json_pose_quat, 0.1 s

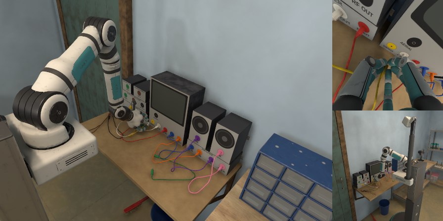R 604 144 64, 72 -4 -70, -26 -94 -21, 16, tips 0 -16 147, 15 -5 146, 9 13 146, -8 14 146, -16 -7 147. Base. Camera -96 -623 853, 63 55 -55, 69 -72 7
{"arm": {"position": [0.604, 0.144, 0.064], "rotation": [0.048, -0.906, 0.162, -0.387], "gripper": 0.016, "thumb": [0.000, -0.016, 0.147], "index": [0.015, -0.005, 0.146], "middle": [0.009, 0.013, 0.146], "ring": [-0.008, 0.014, 0.146], "little": [-0.016, -0.007, 0.147]}, "base": [0.000, 0.000, 0.000]}

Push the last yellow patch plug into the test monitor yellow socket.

{"arm": {"position": [0.629, 0.151, 0.059], "rotation": [0.059, -0.907, 0.148, -0.389], "gripper": 0.001, "index": [0.015, -0.004, 0.146], "middle": [0.009, 0.013, 0.147], "ring": [-0.009, 0.004, 0.143], "little": [-0.009, 0.003, 0.142]}}
